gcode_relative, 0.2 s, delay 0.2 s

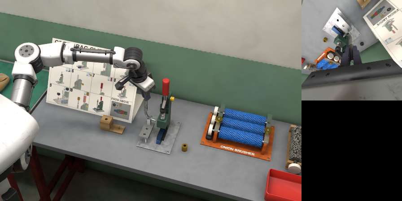R 799 -117 212, 27 -6 -96, 23 97 0, 10. Base. Camera -159 -794 1291, 60 41 -69, 57 -82 1

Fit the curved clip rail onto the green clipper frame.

G91 G1 X1.5 Y-1.8 Z-4.0 A0.0 B0.0 C0.0 S0.4
